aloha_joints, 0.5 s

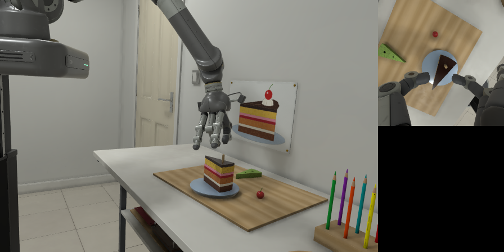R joints -53 56 -38 106 37 30 105, 594 156 174, 19 -15 -97, -55 -83 3, 47, tips 0 -36 158, 30 124 157, 0 34 161, -30 125 157. Torso joints 942. Base. Camera 403 -747 365, 8 99 -15, 100 -8 6
[-0.924, 0.982, -0.667, 1.854, 0.649, 0.518, 1.841, 0.31, 0.000, -0.036, 0.158, 0.030, 0.124, 0.157, 0.000, 0.034, 0.161, -0.030, 0.125, 0.157, 0.942, 0.000, 0.000, 0.000]

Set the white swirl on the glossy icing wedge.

[-0.822, 0.837, -0.438, 1.960, 0.608, 0.187, 1.496, 0.31, 0.000, -0.037, 0.158, 0.030, 0.124, 0.157, 0.000, 0.034, 0.160, -0.030, 0.125, 0.157, 0.942, 0.000, 0.000, 0.000]
